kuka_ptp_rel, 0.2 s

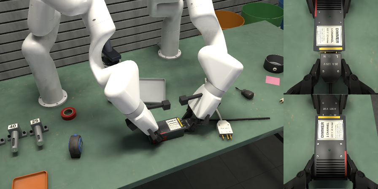R joints 53 23 -29 129 77 32 -114, 502 -84 36, 13 47 -87, 96 -28 0, 66. L joints 31 33 -12 109 51 49 -123, 540 58 36, -14 -48 -87, -96 28 0, 49. Camera 1045 -472 774, -65 40 -64, 55 84 -3

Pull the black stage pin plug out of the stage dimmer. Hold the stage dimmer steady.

R: PTP_REL {A1 -0.09, A2 -0.02, A3 -0.05, A4 0.03, A5 -0.02, A6 0.06, A7 -0.08}
R: GRIP(50.0)
L: PTP_REL {A1 0.32, A2 -0.21, A3 -0.47, A4 0.50, A5 0.86, A6 -0.25, A7 -0.75}
L: GRIP(34.0)
